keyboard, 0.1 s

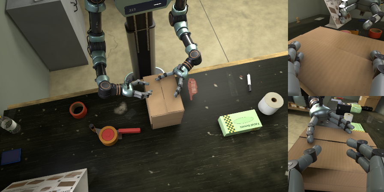R -37 1076 622, 94 29 16, 22 -19 -96, 48, tips 0 -37 147, 12 28 147, -12 28 147. L 70 1110 653, -72 24 -66, -66 8 75, 126, tips 0 76 145, 12 -74 147, -12 -72 147. Base. Camera 1318, -5 88 47, 100 5 0

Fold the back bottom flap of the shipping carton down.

R> a5 r1 s11 e1 j4 x7 L> middle 0 -1 -1
